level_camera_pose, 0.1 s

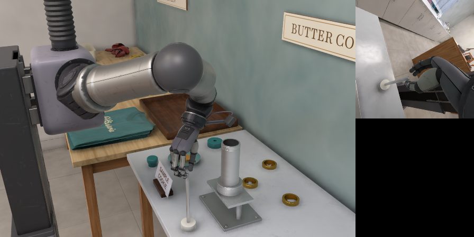R 6 503 807, 0 100 0, -60 0 -80, 22, tips 12 22 104, 20 56 105, 5 57 105, -9 34 55. Base. Camera 1488, -1 40 91, 100 3 0
R502626452500600500440500420022t500500500i500500500m500500500r500500500 B500500500

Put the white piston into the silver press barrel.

R502630452500600500440500420023t501500500r500500501
